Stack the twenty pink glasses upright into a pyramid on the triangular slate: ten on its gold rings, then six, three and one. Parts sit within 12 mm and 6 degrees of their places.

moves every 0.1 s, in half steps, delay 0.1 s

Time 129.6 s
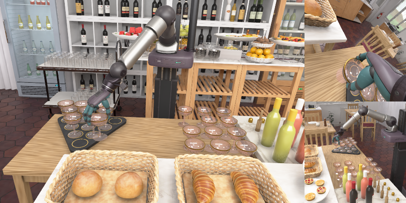C523 R440617475500600500415500448077t515502625i523596626m506592625r490542556l478541551e518512536

R383510511501544502500
R396518523500538500500
R419526530500530500500
R448530527
R471528521
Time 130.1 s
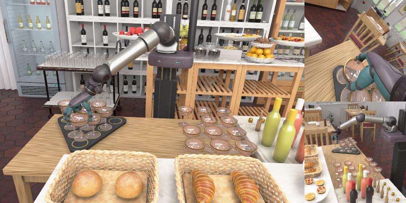C523 R422620478501600500405501470077t515502625i523596626m506592625r490542556l478541551e512525533

R487518511499504503500
hold
hold
hold
hold
hold
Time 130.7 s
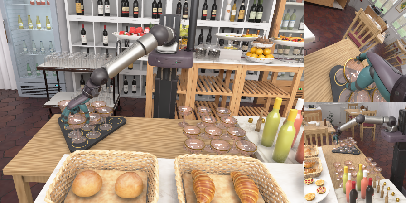C523 R419624480500600500404500472077t515502625i523596626m506592625r490542556l478541551e510529533

hold
R503496503
hold
Rt499519500i501494501
R501498502
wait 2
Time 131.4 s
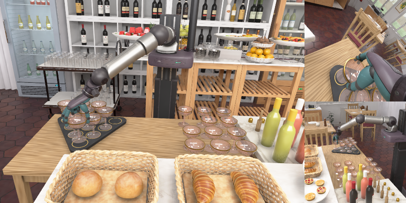C523 R420623480500600500404500472077t514502624i524596626m506592625r490542556l478541551e511529533

R501508504502500499500
R501516504503502501500
R501524504t501518500i499494501
R501526504
R501522504
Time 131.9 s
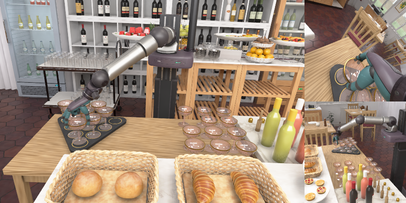C523 R420626480499600501404500473077t515502624i524596626m506592625r490542556l478541551e511532533

R501518504
R501510502
hold
hold
hold
R501500502t501509501i500497501m500493500
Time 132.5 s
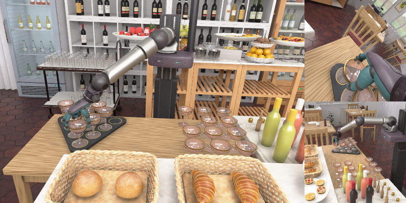C523 R420629480499600501404499473078t515501624i524597626m506592625r490542556l478541551e511534533

Rt500501500i500499500m500499500
Rt500498500i500502500m500502500
Rt500497500i500501501m500504500
Rt500491500i500506499m500512500r500499502l500499502
Rt500488498i500506498m500513500r500499504l500499504
Rt501489497i499506498m500509500l500499503
Rt501493498i499507498m500503500r500499506l501498503
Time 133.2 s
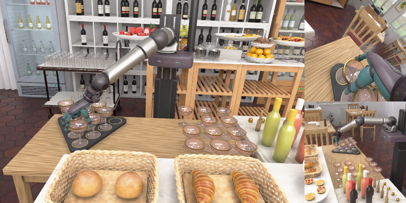C523 R420629480499600501404499473096t515488623i524602626m506605626r490541559l478540554e511534533

Rt500499500l501499503
Rt500502501i500501500r500499505l501499503
Rt500504501i501500500r500500502
Rr500500501l500500502
R501490502
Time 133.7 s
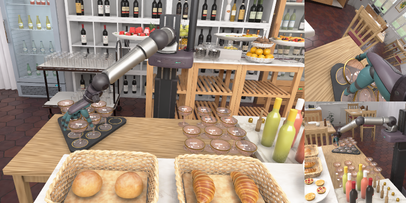C523 R420630480499600501404499473096t516488623i524606624m506607626r490540565l479539558e511534533

R501474502
R506458504
R513448506
R529450517l501500500
R553458526500498500500
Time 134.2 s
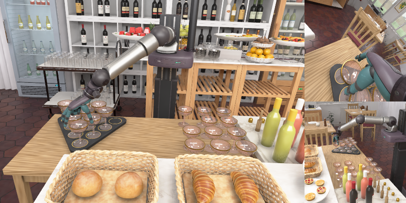C523 R421623481499600501404499473096t515488623i524606624m506607626r490540566l478539559e512530533

R579470538500496500500
R602478549500494500500
R617484557502490499500
R625488561501488497500
R628490564501484497500
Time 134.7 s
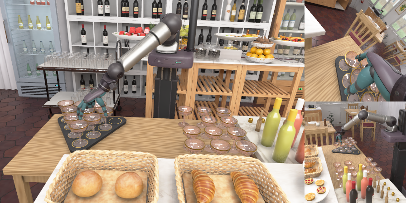C523 R441618490499600501405499469096t515488623i524606624m506607626r490540566l479539559e528512535

R628494564499482498500
R630496563500480500500
R630498563500476500500
R625498562502474499500
R618500559501472497500
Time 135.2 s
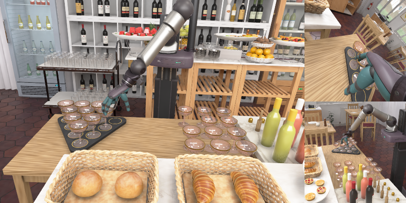C523 R465617501499600500410499457096t515488623i524606624m506607626r490540566l479539559e538500541

R605500553501474497500
R590500545499476498500
R582502541500476500500
R583502543500474500500
R595504548500470500500e500466525
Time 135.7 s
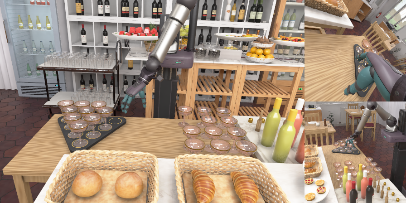C523 R487617511499600501420500440096t515488623i524606624m506607626r490540566l479539559e543488550

R609506553499464498500e503466527
R618506559499460498500
R623506561499456498500
R625506562499454498500
R627508562499452498500
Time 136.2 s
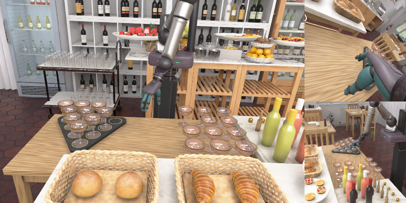C523 R508619521499600500437500422096t515488623i524606624m506607626r490540566l479539559e545483554

R628508564501452497500
R626510564502452499500
R625510562500454500500
R621510562500456500500
R613510556499462498500
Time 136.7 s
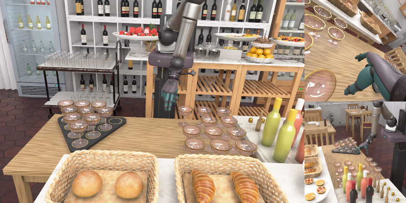C523 R537621534499600500469500405096t515488623i524606624m506607626r490540566l479539559e558483559

R597510549499468498500
R578510541499478498500
R555510532499486498500
R537508521
hold
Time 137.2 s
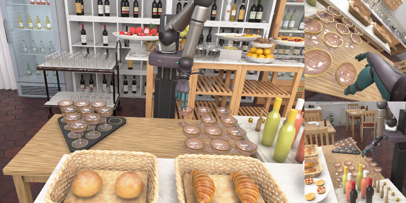C523 R552623541500600500484500401096t515488623i524606624m506607626r490540566l479539559e567485562

hold
R501500504
R499500503
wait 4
R498500501
hold
hold
R498498501
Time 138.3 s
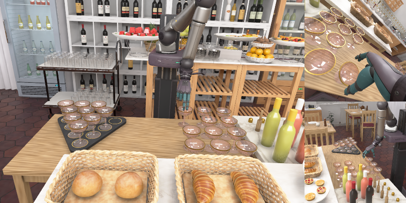C523 R554623542500600500485500401096t515488623i524606624m506607626r490540566l479539559e569486563

hold
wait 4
R498516501
R498532501
R498544501
R498544501
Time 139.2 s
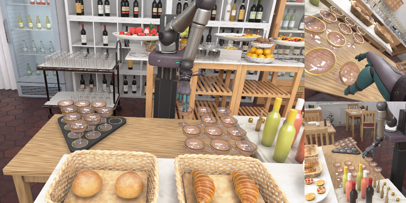C523 R553626542500600500485500401096t515488623i524606624m506607626r490540566l479539559e569488561

R498538501
R499530503
R499518503
hold
hold
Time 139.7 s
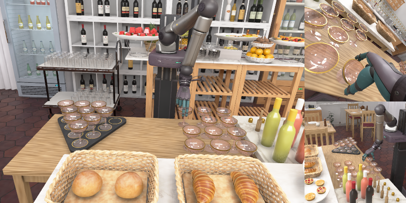C523 R554633542500600500485500401096t515488623i524606624m506607626r490540566l479539559e571497556

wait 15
Rt500511502i500492502m500495500
hold
Rt500509501i500493501m500496500
Rt499501500i500496500m500496500
Ri500502500m500496500
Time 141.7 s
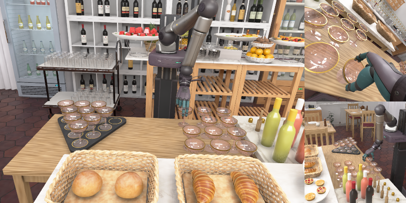C523 R554633542500600500485500401087t515497624i524598626m506601626r490540566l479539559e571497556

Rm500496500
Rm500496500
Ri500501500m500496500
Rm500495500
Ri500501500m500495500
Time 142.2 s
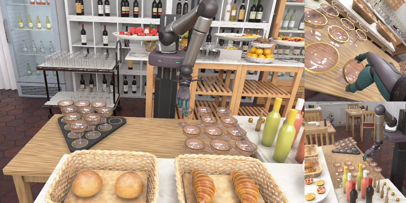C523 R554633542500600500485500401087t515496624i524602626m506595626r490540566l479539559e571497556

Ri500501500m500495500
Rm500495500
Rt500503501m500499500
Rt501512501i499497501m500497499r500500499l500500499
Rt501520501i499492502m500493499r500500497l500500497
Rt501522501i499490503m500489499l501500497
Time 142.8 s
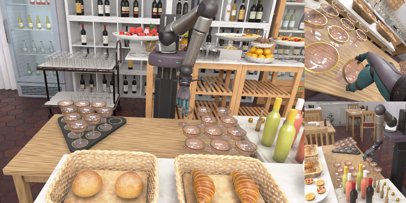C523 R554633542500600500485500401081t515501625i524602626m506592625r490540564l479539558e571497556

R496496501t500518501m500487499r500500497
R490484501t500519500i500489502m500486498r500500497l501501498
R477472502l501500498
R454462503500496500500i499491502m500489499r500500497l500500498
R429456501500492500500t501523501l500500498
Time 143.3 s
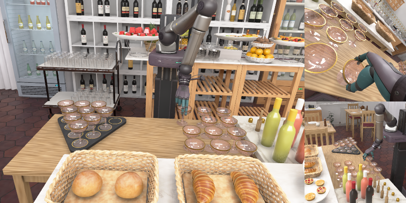C523 R551630542500600500485500401080t514498624i524599626m506589625r490540560l479539554e568494556

R403456500500488500500i499493501r500501497l500501498e413468475
R384460500500484500500e391472468
R371464500500480500500e376478465
R365470502500478500500r500501499l500501499e360482468
R362472504500476500500e355482478
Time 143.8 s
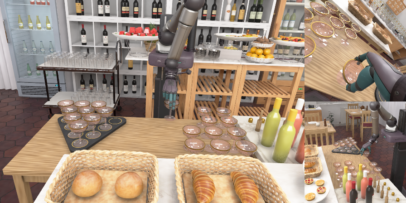C523 R531623541500600500495500400080t514498624i524599626m506589626r490541558l479540552e552489551

R361476502500474500500e355486491
R359478502500474500500r499501499l500501499e361486502
R359482502500474500500e371490507
R358484505500474500500e381498512
R362486504502474499500e398504512
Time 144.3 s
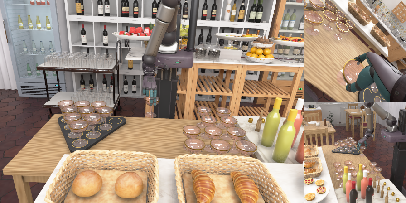C523 R500618541500600499514499401080t514498624i524599626m506589626r490542556l478542551e519486549

R368488503502476499500
R379490504502478499500
R389496504500480500500
R396500504500482500500
R395506502500484500500
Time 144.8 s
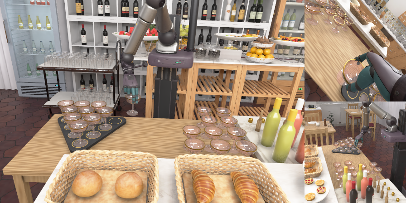C523 R475617541500600500529500404080t514498624i524599626m506589626r490542556l478542551e502489551

R392512501500484500500
R399518501500486500500
R414524502501490502500
R439528502501494502500
R465526502
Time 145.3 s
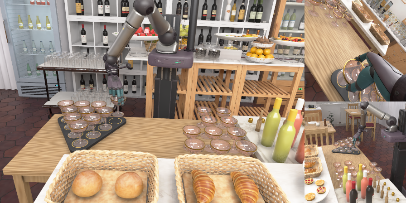C523 R456621541500600500538500407080t514498624i524599626m506589626r490542556l478542551e490498551

R483518500
R494508502498500501500
hold
hold
Rt503524501i499494501r500501499
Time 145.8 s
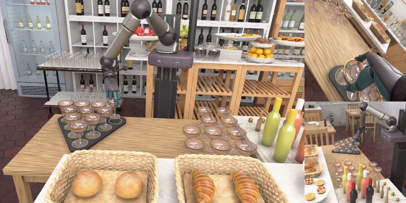C523 R454624541500600500538500408080t514498624i524599626m506589626r490542556l478542551e488500550

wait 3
R503498501
hold
Rt501524501
R503498501
hold
hold
R502506499499500496500
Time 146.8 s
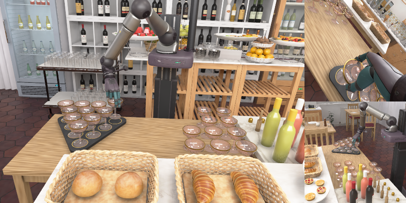C523 R454624541500600500538500408080t515499624i524600626m506589626r490543556l478542551e488500550

R502516499495500493500
R502524499495500493500
R502524499496500495500t500524501i500494502
R500520500
R501516502
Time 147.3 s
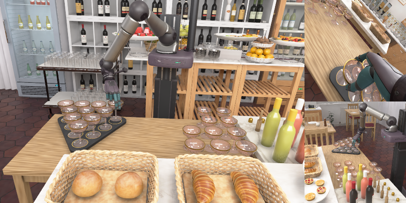C523 R454627541503600498538497408080t515500624i524600626m506590626r490543556l478542551e485505550

Rt500520500m500487498
hold
hold
hold
Rt500515500i500494501m500490499
Rt500505501i500498501m500497500
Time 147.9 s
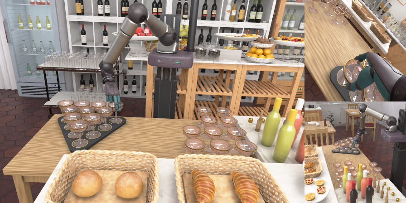C523 R454629541504600497538496408079t515501624i524600626m506591626r490543556l478542551e484506550

Rt500499500i500502500m500501500
Rt500497500i500503499m500503500
Rt500496500m500505500
Rt501489499i500502500m500515500r500498504l500498504
Rt501489498i500504499m500512500r500499503l500499503
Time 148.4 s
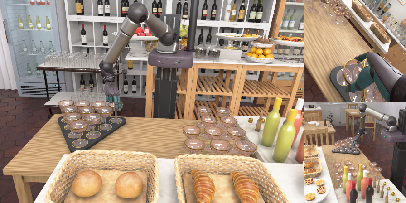C523 R454629541504600497538496408089t515495624i524601626m506596626r490543556l478542551e484506550

Ri500505498r500498506l501498506
Rt500499499i500502499r500499504l501500503
Rt500501501l500500503
Rr500500502l500500502
Rr500500502
Rr500500502
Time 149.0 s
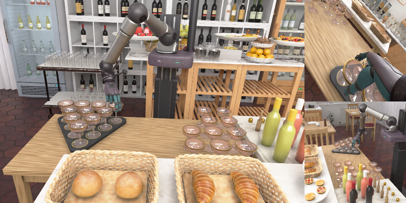C523 R454629541504600497538496408096t515487623i524606624m506606626r490540563l478540558e484506550

Rr500500502l501500501
Rr500500502
hold
Rl500499501
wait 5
R501496502
R503484501
R503466501
R508450497e528464503
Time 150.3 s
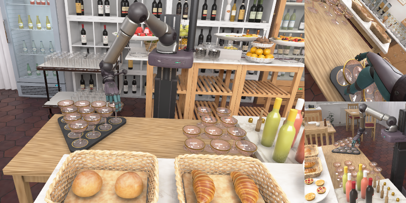C523 R454628541504600497538496408096t515487623i524606624m506606626r490540566l478539560e485504550

R514442493
R536446481503504501500
R559456469503510501500
R585466453503518501500
R605476442500524500500
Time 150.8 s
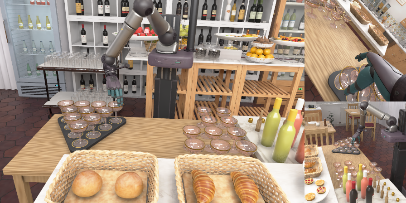C523 R459619538503600498536497407096t515487623i524606624m506606626r490540566l478539560e492496551

R619482433500532500500
R624488432500536500500
R623492434502538499500e608462501
R616496439502536499500
R602500448502532499500
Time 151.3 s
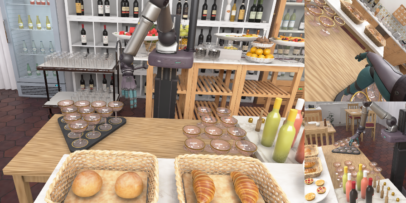C523 R482615524502600498516498401096t515487623i524606624m506606626r490540566l478539560e512486551

R589502452501530502500
R582504457501530502500
R585504453501530502500
R597506445500534500500e613506508
R610508439500538500500e634514513
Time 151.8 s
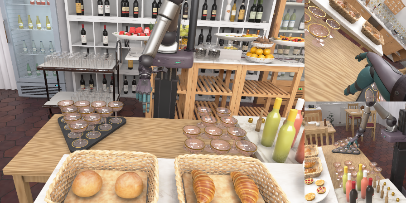C523 R502616513501600499491499400096t515487623i524606624m506606626r490540566l478539560e534483551

R619510433500542500500e651526520
R624512432501544502500
R626514431501542502500
R628514430500540500500
R627514433500536500500
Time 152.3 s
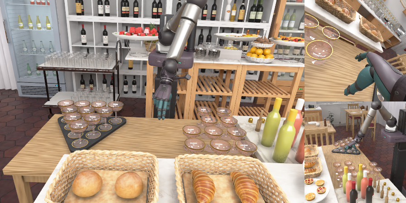C523 R524618500501600500465500406096t515487623i524606624m506606626r490540566l478539560e559488555

R621514435500534500500
R608514444500528500500
R591512451500522500500
R568512464
R548510473501506502500
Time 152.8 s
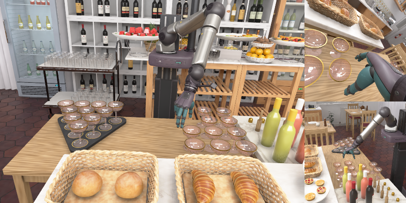C523 R547621487501600500445500416096t515487623i524606624m506606626r490540566l478539560e584502563

R527508486
hold
hold
hold
hold
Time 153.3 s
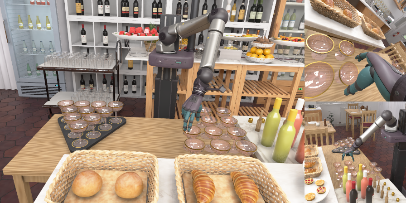C523 R554623483500600500443500418096t515487623i524606624m506606626r490540566l478539560e589508565

hold
hold
R496498501
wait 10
R496516501
R496532501
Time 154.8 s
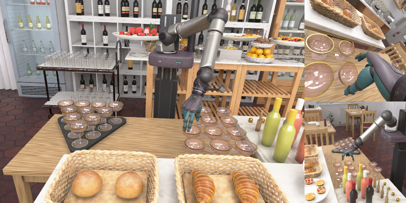C523 R553623483500600500443500418096t515487623i524606624m506606626r490540566l478539560e588508565

R496544501
R496544501
R496538501
R499530503
R499518503
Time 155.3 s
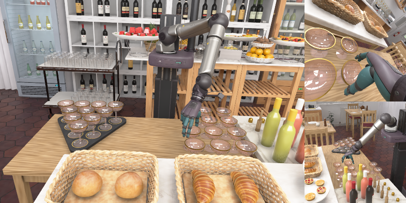C523 R553631483500600500443500418096t515487623i524606624m506606626r490540566l478539560e589514562

R499508503
R499502503
hold
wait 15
Rt500511502i500491502m500495500
hold
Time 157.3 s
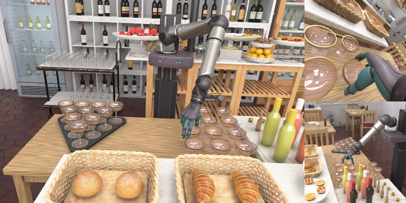C523 R553633483500600500443500418096t515487623i524606624m506606626r490540566l478539560e590516562

Rt500509501i500493501
Rt499500501i500496500m500496500
Rt500498500i500502500m500496500
Rt500499500m500496500
Rt500499500m500496500
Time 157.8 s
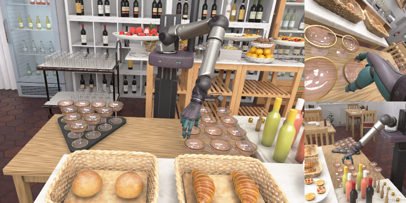C523 R553633483500600500443500418089t515494625i524597626m506599626r490540566l478539560e590516562

Rm500496500
Ri500501500m500496500
Rt500499500m500496500
Rm500496500
Rt500504501i499498501m500499500
Rt500514503i499494502m500496500r500500498l501501498
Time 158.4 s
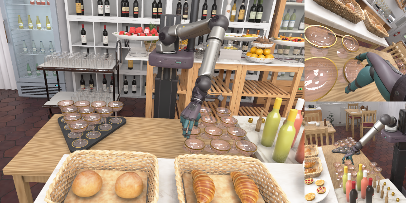C523 R553633483500600500443500418090t515492624i524601626m506593626r490540566l478539560e589516562

Rt500521503i499490502m500492499r500500497
R493494505t501521503i499488502m500491499r500500497l501500497
R481484507t501519502r500500497l501500497
R464472512498502501500m500490499r500500497
R443462520r500500497l500500498
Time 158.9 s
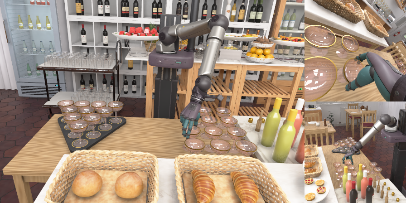C523 R552633483500600501443500418083t515497626i523598626m506592625r490540563l479539556e589515562

R421456527500504500500t500516502r500500497l500500498
R397452533500506500500
R382450539499508498500i500492501r500501497l500501498
R375448541499508498500
R371448543500508500500
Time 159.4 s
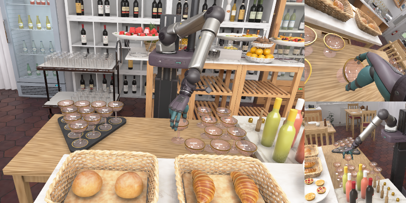C523 R534623489500600500440500420082t515498625i524597626m506592625r490541558l479540553e577501558

R369450543500508500500t499517502r500501499l500501499
R367452544500510500500
R367452544500510500500
R370452545500510500500t500516502r499501499l500501499
R370452545500510500500
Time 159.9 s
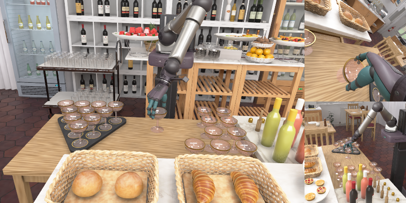C523 R510615497500600500436500424082t514498625i524597626m506592625r490542557l478541552e561490554

R370452545500512500500
R367452544500512500500
R368450546500512500500
R368450546500512500500
R371452545500512500500
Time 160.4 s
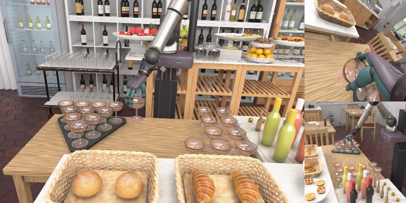C523 R484605505500600500430500429082t514498625i524597626m506592625r490542556l478542551e538479556

R377458543500512500500
R377468541500510500500
R375480541500510500500
R369490543500510500500
R365494543498510501500
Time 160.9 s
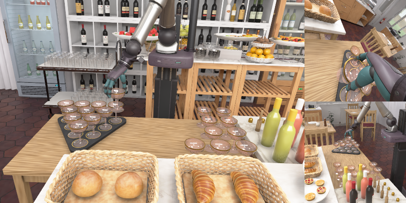C523 R456598515500600500424500435082t514498625i524597626m506592625r490542556l478542551e511472564

R363496543498510501500
R361494544498510501500
R361494544500510500500
R361492544500510500500
R363492543500510500500
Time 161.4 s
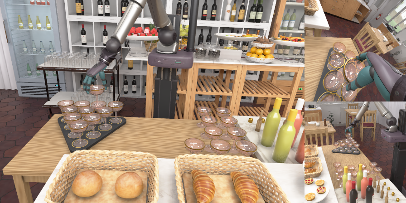C523 R428597523500600500420500440082t514498625i524597626m506592625r490542556l478542551e488475574

R367494544498508501500
R377494541498508501500
R394496537e421532559
R415496529501504502500e437530549
R438500522e454526537
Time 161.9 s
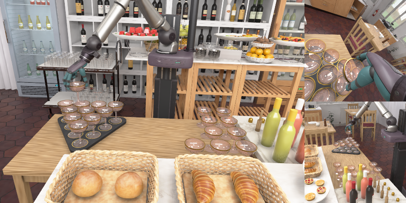C523 R403597531501600500417500445082t514498625i524597626m506592625r490542556l478542551e470481587

R460500514e470520523
R479500507498502501500e485510512
hold
hold
Rt501516502m500490500r500501500
